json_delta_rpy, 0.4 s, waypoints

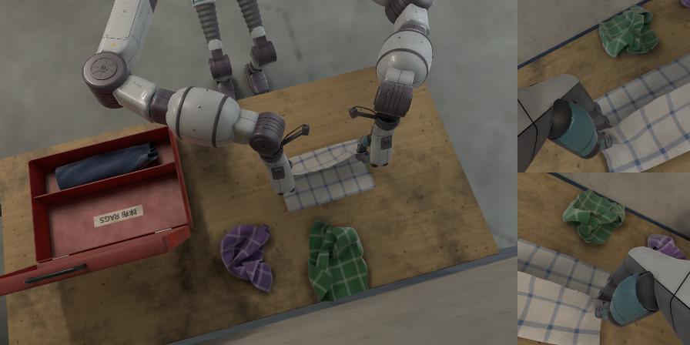R 854 -45 872, -26 16 -95, 94 -17 -29, 0, tips 23 51 154, 29 66 156, 7 58 153. L 859 208 869, -28 -12 -95, -96 1 28, 0, tips 21 -48 153, 30 -63 155, 5 -58 153. Base. Camera 1165 -187 2020, -29 6 -96, 30 95 -4

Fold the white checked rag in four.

{"right": {"position": {"x": 41.5, "y": -0.5, "z": -18.1}, "rotation": {"roll": 1.9, "pitch": 10.2, "yaw": 1.8}, "thumb": {"thumb_x": 2.7, "thumb_y": 33.1, "thumb_z": -15.0}, "index": {"index_x": 0.1, "index_y": -24.5, "index_z": -11.0}, "middle": {"middle_x": -0.3, "middle_y": -8.6, "middle_z": -5.0}}, "left": {"position": {"x": 41.6, "y": -0.5, "z": -18.5}, "rotation": {"roll": 0.5, "pitch": 10.5, "yaw": 0.0}, "thumb": {"thumb_x": 4.4, "thumb_y": -31.6, "thumb_z": -14.2}, "index": {"index_x": -1.9, "index_y": 24.2, "index_z": -11.1}, "middle": {"middle_x": 1.3, "middle_y": 7.3, "middle_z": -4.1}}, "base": {"forward": 0.5, "left": 0.0, "turn_left": 0.0}}
